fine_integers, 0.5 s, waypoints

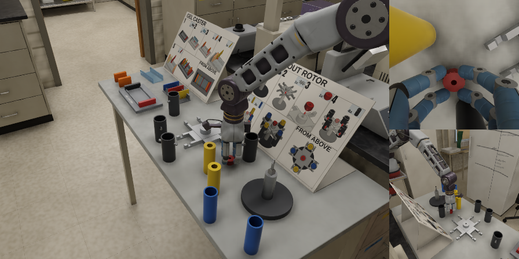R 394 -650 26, 0 0 -100, -52 -85 0, 15, tips 19 -18 144, 18 13 143, -18 12 143, -18 -14 143. Base. Camera 873 -48 680, -41 -70 -58, -86 50 0
39426,-64998,2569,30217,-8525,-7,1509,1863,-1779,14432,1842,1331,14294,-1842,1183,14266,-1842,-1417,14287,0,0,0

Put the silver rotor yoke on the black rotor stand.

39164,-69496,15305,30716,-6294,37,3665,1864,-2619,14692,1842,2657,14685,-1842,2593,14681,-1842,-2649,14678,-2,0,0
